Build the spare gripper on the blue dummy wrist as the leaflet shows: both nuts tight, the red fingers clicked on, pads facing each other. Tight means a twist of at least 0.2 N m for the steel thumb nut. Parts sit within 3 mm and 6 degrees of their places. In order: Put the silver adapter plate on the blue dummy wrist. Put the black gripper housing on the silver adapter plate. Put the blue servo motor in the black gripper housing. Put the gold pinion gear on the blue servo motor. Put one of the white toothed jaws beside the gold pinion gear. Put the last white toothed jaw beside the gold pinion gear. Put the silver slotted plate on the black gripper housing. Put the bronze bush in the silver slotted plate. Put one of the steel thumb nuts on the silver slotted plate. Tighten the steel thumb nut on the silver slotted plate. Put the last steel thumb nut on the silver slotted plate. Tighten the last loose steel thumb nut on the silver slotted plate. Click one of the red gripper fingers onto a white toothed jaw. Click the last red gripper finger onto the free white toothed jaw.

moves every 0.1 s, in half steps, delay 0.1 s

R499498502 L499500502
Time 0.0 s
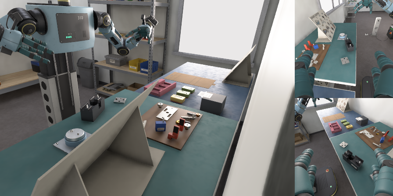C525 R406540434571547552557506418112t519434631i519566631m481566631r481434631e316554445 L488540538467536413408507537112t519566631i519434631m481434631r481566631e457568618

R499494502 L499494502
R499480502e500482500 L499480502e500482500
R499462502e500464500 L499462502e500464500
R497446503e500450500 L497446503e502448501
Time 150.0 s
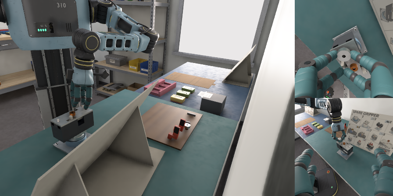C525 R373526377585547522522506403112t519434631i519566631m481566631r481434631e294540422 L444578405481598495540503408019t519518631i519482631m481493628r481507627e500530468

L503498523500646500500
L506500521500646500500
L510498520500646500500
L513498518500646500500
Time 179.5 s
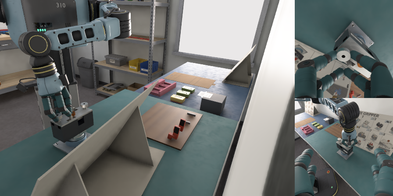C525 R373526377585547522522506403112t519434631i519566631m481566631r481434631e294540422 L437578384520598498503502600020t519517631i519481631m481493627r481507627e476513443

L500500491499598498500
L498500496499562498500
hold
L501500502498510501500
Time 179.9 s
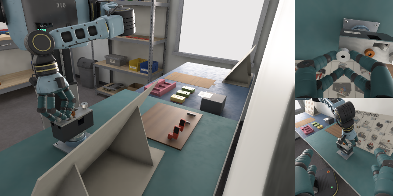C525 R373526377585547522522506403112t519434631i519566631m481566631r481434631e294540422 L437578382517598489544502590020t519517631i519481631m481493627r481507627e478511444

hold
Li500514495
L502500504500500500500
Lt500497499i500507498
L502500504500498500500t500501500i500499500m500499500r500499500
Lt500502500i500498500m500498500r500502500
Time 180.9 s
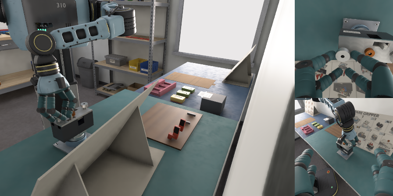C525 R373526377585547522522506403112t519434631i519566631m481566631r481434631e294540422 L437578382517598490543502590027t519521631i519477631m481490627r481511627e479511444

L502498517500392500500m500492503r500509503
L499498521500370500500i500502500m500492503r500509503
L497498521499360498500m500493502r500507502
L493498521499356498500
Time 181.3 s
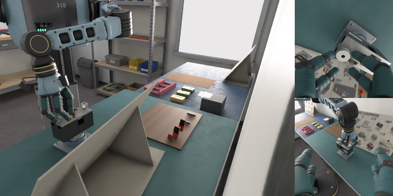C525 R373526377585547522522506403112t519434631i519566631m481566631r481434631e294540422 L438578384520598501488502599029t519522631i519477631m481482630r481519630e475513443

L489498519499356498500m500497501e480524496
L486498516500354500500
L482500513500354500500i500499500
L482500509500354500500
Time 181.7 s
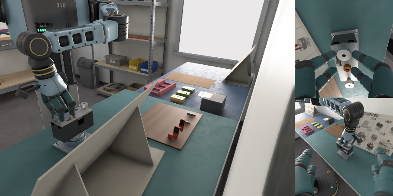C525 R373526377585547522522506403112t519434631i519566631m481566631r481434631e294540422 L436578388513598516417502555029t519522631i519477631m481477631r481522631e472516442

L482500504500356500500
L482498500500356500500
L482500495500356500500
L485498492500354500500
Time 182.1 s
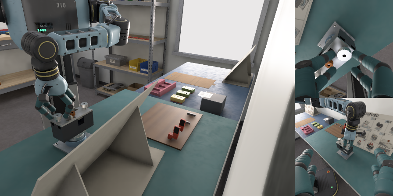C525 R373526377585547522522506403112t519434631i519566631m481566631r481434631e294540422 L432578388496598520404502472030t519523631i519477631m481477631r481522631e473520443

L488500488500354500500
L493498486500354500500
L495498485500356500500e527522522
L499498485501356502500e523524520
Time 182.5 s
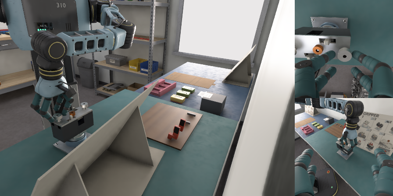C525 R373526377585547522522506403112t519434631i519566631m481566631r481434631e294540422 L429578386483598510460502408030t519523631i519477631m481477631r481522631e478523446

L504500485501354502500
L508500485500354500500
L511500486500354500500
L513498489498354501500
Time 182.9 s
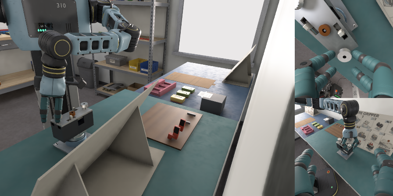C525 R373526377585547522522506403112t519434631i519566631m481566631r481434631e294540422 L429578382482598493544502410030t519523631i519477631m481477631r481522631e482526450

L516498492498354501500
L519498497498356501500
L521500501500356500500
L518500505500366500500
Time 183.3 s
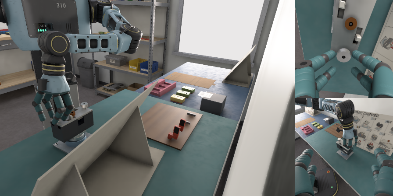C525 R373526377585547522522506403112t519434631i519566631m481566631r481434631e294540422 L432578380493598481597502476030t519523631i519477631m481477631r481522631e483528451

L514500506500382500500
L511498508500414500500
L505498506500452500500
hold
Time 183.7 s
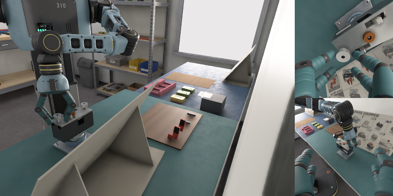C525 R373526377585547522522506403112t519434631i519566631m481566631r481434631e294540422 L435578380507598482589502546030t519523631i519477631m481477631r481522631e480530450

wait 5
L502498504
hold
hold
L502500504
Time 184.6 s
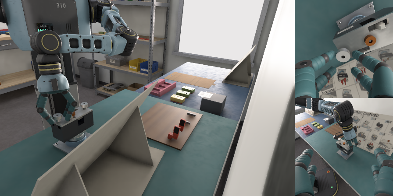C525 R373526377585547522522506403112t519434631i519566631m481566631r481434631e294540422 L436578380509598482585502553030t519523631i519477631m481477631r481522631e479530450

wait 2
L499498503498494501500t499496500i500504500m500505500r500496500
L499496503498488501500
Lt500496500i500504500m500505500
L501498502t500496500i500504500m500505500r500496500
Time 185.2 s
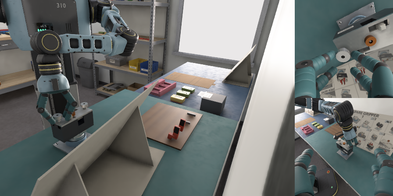C525 R373526377585547522522506403112t519434631i519566631m481566631r481434631e294540422 L436578380509598482583503556025t518520631i519479631m481480631r481520631e479530450

L501498502500500500500t501500500i500505500m500505500r500496500
L501498502500508500500t500501500i500499500
L497498499500530500500t500498499i500502499m500502499r500499500
L495500498500558500500t500493498i500507497m500506497r500495498
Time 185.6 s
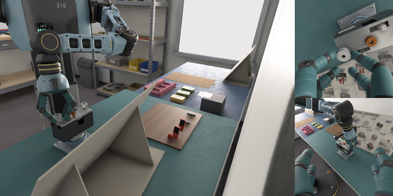C525 R373526377585547522522506403112t519434631i519566631m481566631r481434631e294540422 L436578380509598482582503557023t519519631i519480631m481485631r481516631e479530449

L490500498500592500500t500491497i500513495m500510495r500491496
L486498498500616500500t500491497i500514496m500510496r500490496
L483498502500630500500
L482498504498636501500
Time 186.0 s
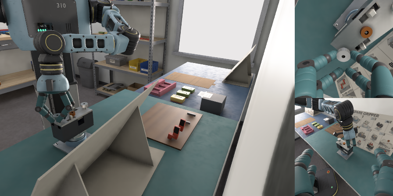C525 R373526377585547522522506403112t519434631i519566631m481566631r481434631e294540422 L434578379500598480599502513020t519517630i519481631m481493627r481509628e481528450

L483498511498638501500
L484498512498638501500i500513495
L487498515500638500500
L489498519500638500500
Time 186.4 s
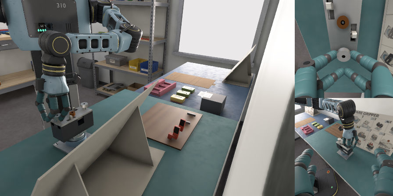C525 R373526377585547522522506403112t519434631i519566631m481566631r481434631e294540422 L430578380486598486577502437020t519517630i519481631m481494627r481508627e483526450

L493498521500638500500
L498498523498638501500
L502498521498640501500
L504498522500640500500
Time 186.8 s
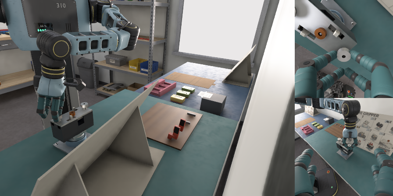C525 R373526377585547522522506403112t519434631i519566631m481566631r481434631e294540422 L429578384480598503496502400020t519518631i519482631m481494627r481508627e480523447

L508498521500638500500
L512498519500638500500
L515498517500638500500
L518498514500638500500
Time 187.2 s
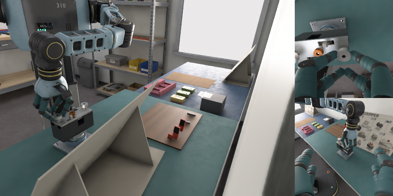C525 R373526377585547522522506403112t519434631i519566631m481566631r481434631e294540422 L430578387487598516430502428020t519518631i519482631m481494627r481508627e476521445

L521498510500638500500
L521498505500638500500
L521498501500638500500
L519500497500638500500e494490496
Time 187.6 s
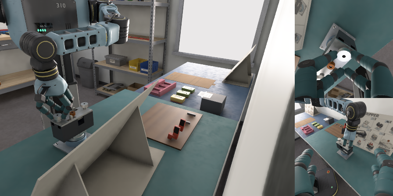C525 R373526377585547522522506403112t519434631i519566631m481566631r481434631e294540422 L433578388503598520400502503020t519518631i519482631m481494627r481508627e472517442

L517500494500638500500
L516498492500638500500
L513498489500638500500
L509498487500638500500
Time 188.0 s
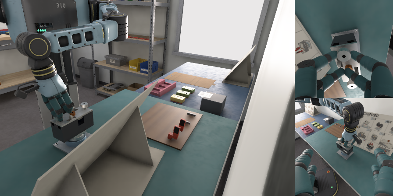C525 R373526377585547522522506403112t519434631i519566631m481566631r481434631e294540422 L437578386516598511435502576020t519518631i519482631m481494627r481508627e472515442

L504498485500638500500
L502498486500634500500
L496498488500618500500
L496498493500596500500
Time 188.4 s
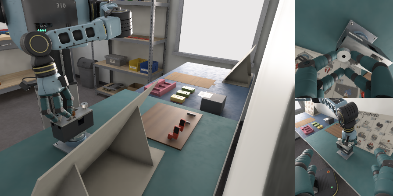C525 R373526377585547522522506403112t519434631i519566631m481566631r481434631e294540422 L438578383520598496512502599020t519518631i519482631m481494627r481508627e476512443

L496498497500562500500
hold
hold
hold
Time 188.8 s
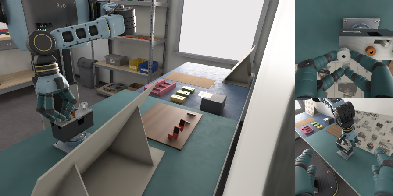C525 R373526377585547522522506403112t519434631i519566631m481566631r481434631e294540422 L437578381516598488553502585020t519518630i519482631m481494627r481508627e479511444

hold
Lt500493498i500510497m500502499r500498499
L502498504500498500500t500498499i500503499m500501500r500499500
Lt500501500i500499500m500499500r500501500
L502498504500492500500t500504500i500497500m500497500r500503500
L503500505500472500500t500505500i500496500m500495500r500505500
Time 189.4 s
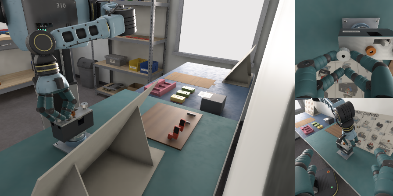C525 R373526377585547522522506403112t519434631i519566631m481566631r481434631e294540422 L437578381516598488553502585022t519518630i519480631m481494627r481508628e479511444

L504500509500444500500
L503500514500408500500t500501500i500499499m500491501r500507501
L503498519500382500500i500501500m500490502r500508502
L499498521500366500500t500500501i500501500m500490503r500508503e474518493
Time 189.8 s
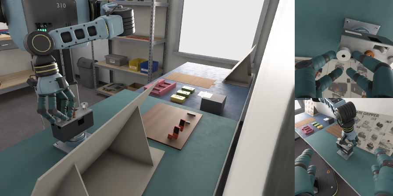C525 R373526377585547522522506403112t519434631i519566631m481566631r481434631e294540422 L438578383519598493526502596030t519523631i519477631m481489628r481513628e477511444

L497498521499360498500i500500501m500493503r500506503e475524495
L493498521499358498500m500495502r500504502
L489500519499356498500r500503501
L486500516499356498500
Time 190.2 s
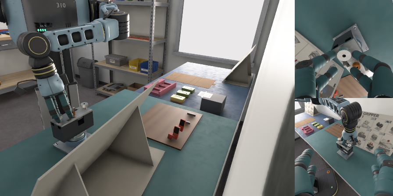C525 R373526377585547522522506403112t519434631i519566631m481566631r481434631e294540422 L437578386518598509448502585029t519523631i519477631m481479631r481521631e473515442

L484500512500358500500
L482498509500358500500m500499500
L482498504500358500500
L482498500500358500500
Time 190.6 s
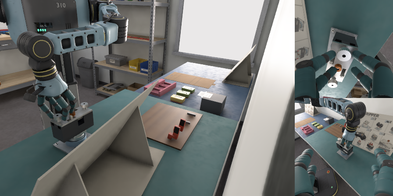C525 R373526377585547522522506403112t519434631i519566631m481566631r481434631e294540422 L434578388505598520401502516029t519523631i519477631m481478631r481523631e472518442

L483500497500358500500
L485500492500356500500
L488500490500356500500
L491498487500356500500
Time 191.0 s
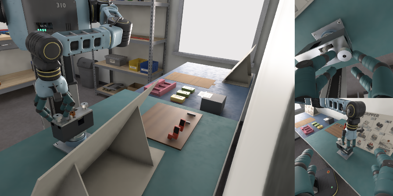C525 R373526377585547522522506403112t519434631i519566631m481566631r481434631e294540422 L430578387489598517423502436029t519523631i519477631m481477631r481523631e475521444

L493498486500358500500e526522521
L497498484500358500500e523522520
L503498483500358500500e520520519
L506498486501356502500
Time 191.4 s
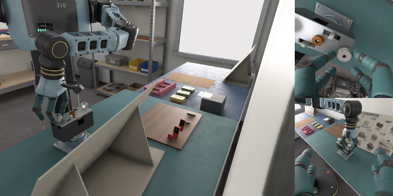C525 R373526377585547522522506403112t519434631i519566631m481566631r481434631e294540422 L429578383480598500509502400029t519523631i519477631m481477631r481523631e481525449

L511500486499356503500
L513500489498356501500
L514500493500360500500
L514498497500376500500
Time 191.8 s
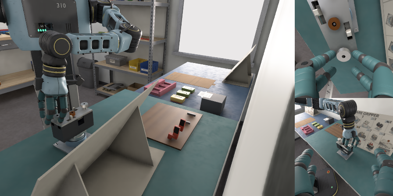C525 R373526377585547522522506403112t519434631i519566631m481566631r481434631e294540422 L430578380485598486575502434029t519523631i519477631m481477631r481523631e483527451

L513498500500400500500
L510498502498436501500
hold
hold
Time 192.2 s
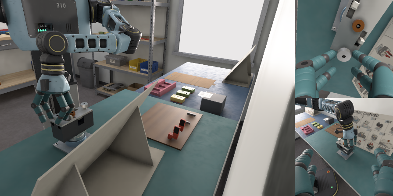C525 R373526377585547522522506403112t519434631i519566631m481566631r481434631e294540422 L433578379496598480600502491029t519523631i519477631m481477631r481523631e482528451

hold
hold
L502500504500474500500t500494500i500506500m500505500r500495500
L505498502500450500500
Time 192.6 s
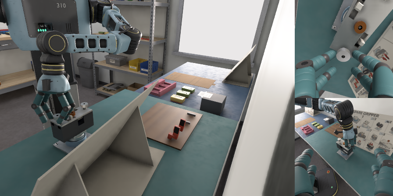C525 R373526377585547522522506403112t519434631i519566631m481566631r481434631e294540422 L433578379497598480600502496029t519523631i519477631m481477631r481523631e482528451

L505498502500454500500t500494500i500506500m500505500r500495500
Lt500499499i500501499m500505500r500495500
L502498504500494500500t500497499i500502499m500502500r500498500
L499498503500506500500t500494498i500508497m500504498r500495498
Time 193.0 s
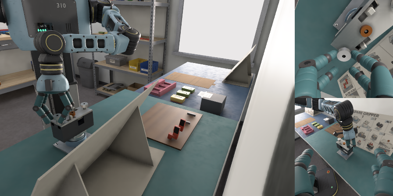C525 R373526377585547522522506403112t519434631i519566631m481566631r481434631e294540422 L434578379501598480598502519022t519519632i519481632m481482631r481517631e481529450

L496498502500530500500t500491497i500513496m500508496r500491496
L492498502500558500500t500489496i500516494m500511495r500489495
L488498504500592500500i500515495m500509497
L485498505500616500500
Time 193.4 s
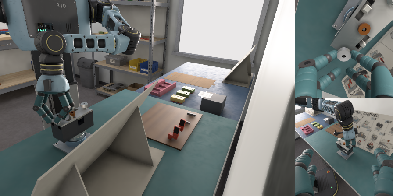C525 R373526377585547522522506403112t519434631i519566631m481566631r481434631e294540422 L433578379499598480600502504019t519518631i519482631m481489628r481510628e482528450

L484498508500630500500m500502500r500498500
L484498512500636500500
L487498515498638501500
L489498519498638501500
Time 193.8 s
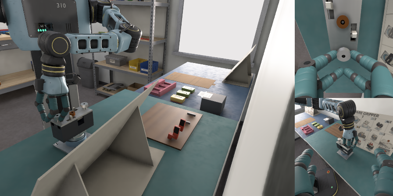C525 R373526377585547522522506403112t519434631i519566631m481566631r481434631e294540422 L430578380486598486577502436019t519517631i519482631m481493627r481507627e483526450

L495498521498638501500
L497498521500638500500
L502498521500638500500
L504498522500638500500
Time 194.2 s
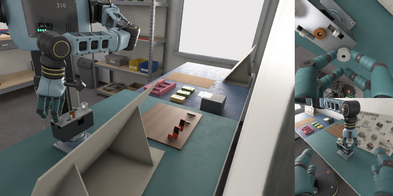C525 R373526377585547522522506403112t519434631i519566631m481566631r481434631e294540422 L429578383480598501505502400019t519517631i519482631m481493628r481507628e480524448

L508498521500638500500
L512498519500638500500
L517498516500638500500
L518498514500638500500
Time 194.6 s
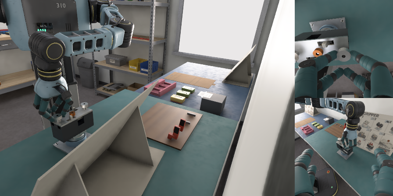C525 R373526377585547522522506403112t519434631i519566631m481566631r481434631e294540422 L430578387487598516430502429019t519517631i519482631m481493628r481507628e475521444

L518498509500638500500
L521498505500638500500
L521498501500638500500
L519498497500638500500
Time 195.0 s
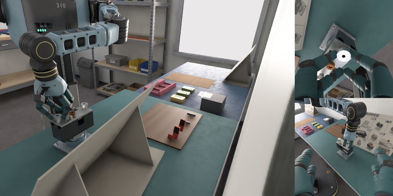C525 R373526377585547522522506403112t519434631i519566631m481566631r481434631e294540422 L433578388503598520400502503019t519517631i519482631m481493628r481507628e472518442

L517498494500638500500
L515498490500638500500e507488501
L513498489500638500500e516490505
L509498487500636500500
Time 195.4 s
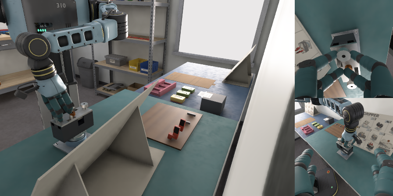C525 R373526377585547522522506403112t519434631i519566631m481566631r481434631e294540422 L437578386517598511435502576019t519517631i519482631m481493628r481507628e472515442

L504498485500636500500
L501498484500634500500
L496498488500620500500
L496498491500598500500
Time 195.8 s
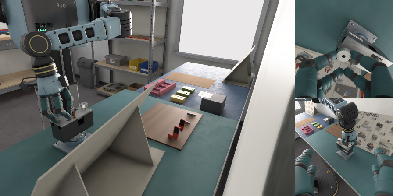C525 R373526377585547522522506403112t519434631i519566631m481566631r481434631e294540422 L438578383520598495511502599019t519517631i519482631m481493628r481507628e476512443

L496498496500562500500
hold
hold
hold
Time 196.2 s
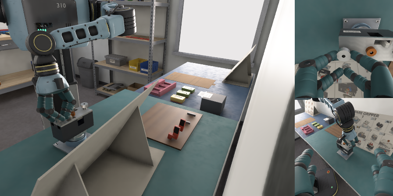C525 R373526377585547522522506403112t519434631i519566631m481566631r481434631e294540422 L437578381516598487553502585019t519517631i519482631m481493628r481507628e479511444

hold
Lt500493498i500512496r500499499
L500498504500498500500t500498500i500504499m500501500r500499500
L500498504500496500500t500501500i500499500m500499500r500501500
L502498504500492500500t500503500i500497500m500497500r500503500
L503500505500472500500t500505499i500495499m500494500r500505500
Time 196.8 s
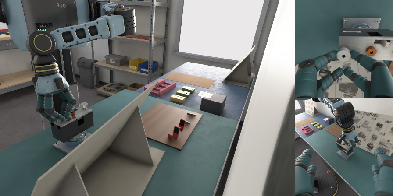C525 R373526377585547522522506403112t519434631i519566631m481566631r481434631e294540422 L437578381516598487553502585021t519518631i519481632m481492628r481507628e479511444

L504500509500444500500t500506500i500495500m500489502r500511502
L503500516500408500500t499503500i500498500m500489503r500512503
L503498519500382500500m500491503r500510503
L499498521500366500500m500494502r500507502
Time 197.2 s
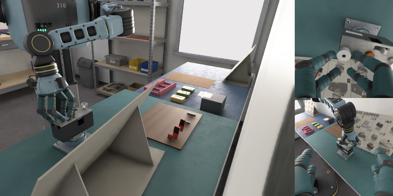C525 R373526377585547522522506403112t519434631i519566631m481566631r481434631e294540422 L437578382519598493526502597031t519524631i519476631m481484629r481516629e477512443

L497498521500360500500t500499500
L493498521500358500500e477524494
L489498519500358500500
L486500516499358498500m500499500
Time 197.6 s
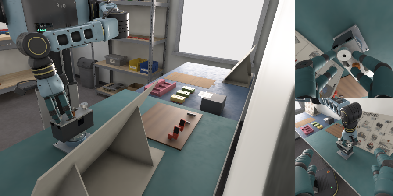C525 R373526377585547522522506403112t519434631i519566631m481566631r481434631e294540422 L437578386518598509447502585030t518523631i519477631m481478631r481522631e473514442

L484500512499356498500
L482500509499356498500
L482500504500358500500
L482498500500358500500
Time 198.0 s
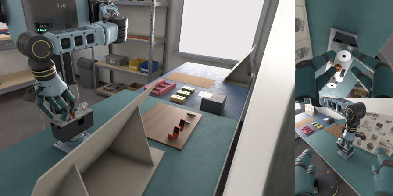C525 R373526377585547522522506403112t519434631i519566631m481566631r481434631e294540422 L434578388505598519401502515030t519523631i519477631m481477631r481522631e471518442

L483498497500358500500
L486498494500358500500
L488498490500356500500
L491500487500356500500e525524519
